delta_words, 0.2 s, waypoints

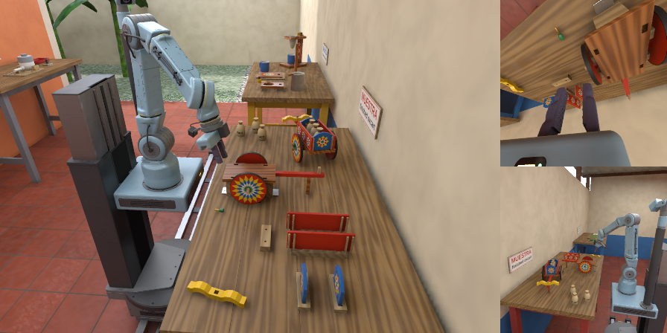R -88 452 864, 29 95 -9, 35 -2 94, 25. Base. Camera 637, -1 50 87, 100 1 0

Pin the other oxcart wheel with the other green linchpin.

R left 10 down 36 near 17 tipnear 1 ccw 6 tipright 1
